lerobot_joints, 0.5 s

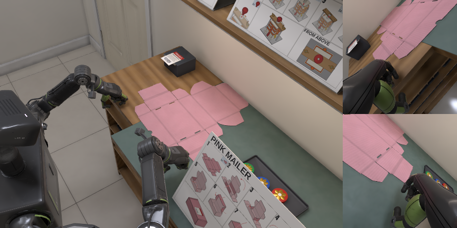R joints 94 20 -87 99 -118 77 -114, 510 22 841, -1 0 -100, 96 29 -1, 22, tips 17 21 106, 17 73 107, 6 44 74, -10 40 66, -21 39 60. L joints -8 55 37 125 63 -93 11, 364 436 804, 0 0 -100, -100 0 0, 21, tips 16 -22 107, 17 -72 107, 6 -44 74, -10 -40 66, -21 -39 59. Torso joints 234. Base. Camera 285 -696 1893, 20 67 -72, 96 -30 -1
{"right_j1.pos": 94.4, "right_j2.pos": 20.0, "right_j3.pos": -87.0, "right_j4.pos": 99.5, "right_j5.pos": -117.9, "right_j6.pos": 77.3, "right_j7.pos": -114.5, "right_grip.pos": 23, "right_thumb_x.pos": 17.1, "right_thumb_y.pos": 21.1, "right_thumb_z.pos": 106.0, "right_index_x.pos": 16.8, "right_index_y.pos": 72.8, "right_index_z.pos": 107.1, "right_middle_x.pos": 5.9, "right_middle_y.pos": 43.8, "right_middle_z.pos": 74.3, "right_ring_x.pos": -9.7, "right_ring_y.pos": 40.4, "right_ring_z.pos": 66.1, "right_little_x.pos": -20.9, "right_little_y.pos": 38.8, "right_little_z.pos": 59.7, "left_j1.pos": -8.0, "left_j2.pos": 55.0, "left_j3.pos": 37.3, "left_j4.pos": 125.0, "left_j5.pos": 62.9, "left_j6.pos": -93.4, "left_j7.pos": 10.6, "left_grip.pos": 22, "left_thumb_x.pos": 16.4, "left_thumb_y.pos": -21.7, "left_thumb_z.pos": 106.6, "left_index_x.pos": 16.6, "left_index_y.pos": -72.1, "left_index_z.pos": 107.5, "left_middle_x.pos": 6.1, "left_middle_y.pos": -43.5, "left_middle_z.pos": 74.4, "left_ring_x.pos": -10.0, "left_ring_y.pos": -40.1, "left_ring_z.pos": 65.7, "left_little_x.pos": -21.1, "left_little_y.pos": -39.2, "left_little_z.pos": 59.3, "t1.pos": 234.3, "forward.pos": 0.0, "left.pos": 0.0, "turn_left.pos": 0.0}

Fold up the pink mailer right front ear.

{"right_j1.pos": 93.2, "right_j2.pos": 24.7, "right_j3.pos": -87.4, "right_j4.pos": 97.9, "right_j5.pos": -117.9, "right_j6.pos": 73.6, "right_j7.pos": -119.7, "right_grip.pos": 23, "right_thumb_x.pos": 17.1, "right_thumb_y.pos": 20.9, "right_thumb_z.pos": 106.1, "right_index_x.pos": 16.8, "right_index_y.pos": 72.9, "right_index_z.pos": 107.1, "right_middle_x.pos": 6.0, "right_middle_y.pos": 43.8, "right_middle_z.pos": 74.4, "right_ring_x.pos": -9.7, "right_ring_y.pos": 40.4, "right_ring_z.pos": 66.1, "right_little_x.pos": -20.6, "right_little_y.pos": 38.8, "right_little_z.pos": 59.8, "left_j1.pos": -8.0, "left_j2.pos": 54.9, "left_j3.pos": 37.3, "left_j4.pos": 124.9, "left_j5.pos": 63.0, "left_j6.pos": -93.4, "left_j7.pos": 10.6, "left_grip.pos": 22, "left_thumb_x.pos": 16.5, "left_thumb_y.pos": -21.4, "left_thumb_z.pos": 105.8, "left_index_x.pos": 16.1, "left_index_y.pos": -72.4, "left_index_z.pos": 107.4, "left_middle_x.pos": 6.1, "left_middle_y.pos": -43.6, "left_middle_z.pos": 73.9, "left_ring_x.pos": -10.0, "left_ring_y.pos": -40.2, "left_ring_z.pos": 65.7, "left_little_x.pos": -21.6, "left_little_y.pos": -39.2, "left_little_z.pos": 59.6, "t1.pos": 234.3, "forward.pos": 0.0, "left.pos": 0.0, "turn_left.pos": 0.0}
